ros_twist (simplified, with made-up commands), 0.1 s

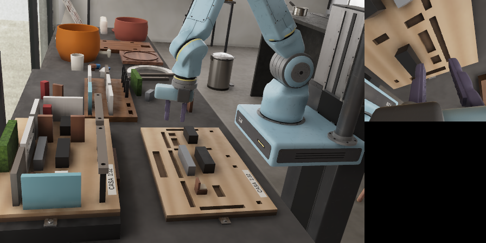R 459 150 92, 1 1 -100, 97 -23 1, 32. Base. Camera 717 1113 508, -24 -89 -40, -97 22 11

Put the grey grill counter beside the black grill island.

twist: {linear: {x: 0.004, y: -0.227, z: 0.005}, angular: {x: 0.04, y: -0.04, z: -0.18}}
gripper: {position: 0.032}
cmd_vel: {linear: {x: 0.000, y: 0.000}, angular: {z: 0.00}}
